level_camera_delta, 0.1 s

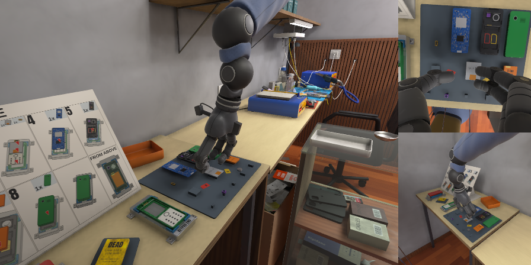R 26 317 553, -22 97 11, 57 3 82, 40, tips 0 -32 159, 15 30 160, -15 30 160. Camera 1150, -1 37 93, 100 2 0

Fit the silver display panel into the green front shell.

R508515518495500485501t500500500i500500500m500500500
